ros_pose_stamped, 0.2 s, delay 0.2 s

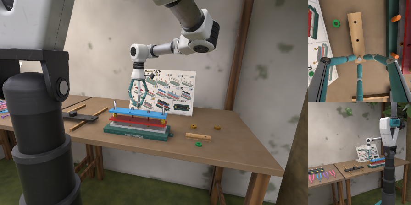R 514 -192 82, 0 0 -100, -65 76 0, 23, tips 0 -18 199, 16 9 200, -16 9 200. Base. Camera -339 -275 351, 96 -1 -29, 0 -100 4
pose: {position: {x: 0.5143, y: -0.1922, z: 0.0815}, orientation: {x: -0.344, y: 0.939, z: 0.001, w: 0.001}}
gripper: {position: 0.0232}
thumb: {thumb_x: 0.0000, thumb_y: -0.0179, thumb_z: 0.1992}
index: {index_x: 0.0156, index_y: 0.0094, index_z: 0.1996}
middle: {middle_x: -0.0155, middle_y: 0.0089, middle_z: 0.1998}
base: {forward: 0.0000, left: 0.0000, turn_left: 0.000}

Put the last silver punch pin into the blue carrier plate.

pose: {position: {x: 0.5149, y: -0.1926, z: 0.0708}, orientation: {x: -0.345, y: 0.939, z: 0.001, w: 0.002}}
gripper: {position: 0.0233}
index: {index_x: 0.0157, index_y: 0.0095, index_z: 0.1996}
middle: {middle_x: -0.0156, middle_y: 0.0090, middle_z: 0.1997}
base: {forward: -0.0001, left: 0.0000, turn_left: 0.000}
